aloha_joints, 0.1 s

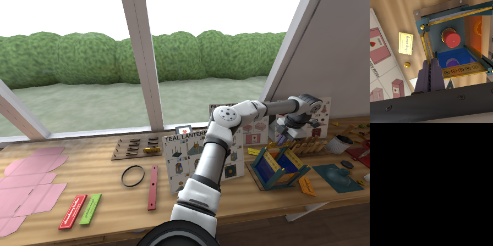R joints 24 102 96 63 77 90 5, 611 -530 207, 0 0 -100, -100 1 0, 2. Torso joints 671. Base. Head -7 39. Camera 255 -11 674, 77 -9 -63, -12 -99 0
[0.411, 1.777, 1.675, 1.095, 1.339, 1.572, 0.082, 0.02, 0.671, 0.000, 0.000, 0.000, -0.122, 0.679]

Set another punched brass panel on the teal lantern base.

[0.410, 1.773, 1.677, 1.098, 1.341, 1.568, 0.081, 0.00, 0.671, 0.000, 0.000, 0.000, -0.124, 0.679]
